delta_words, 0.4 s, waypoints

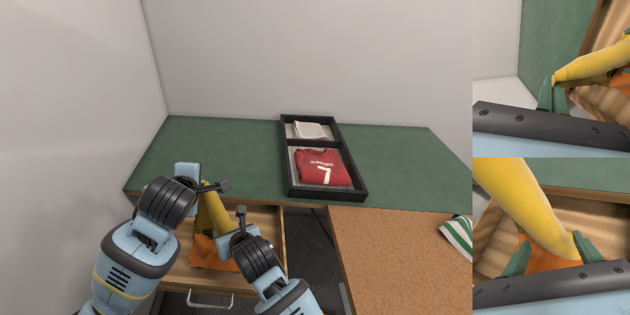R -23 592 332, -28 68 68, 92 1 38, 72. L -100 423 379, 6 62 78, -6 78 -62, 2. Base. Head 5 42. Camera 1411, 0 67 74, 100 0 0

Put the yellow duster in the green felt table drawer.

R left 2 down 4 away 2 tipleft 1 L right 1 tipaway 0 B500500500 E500499
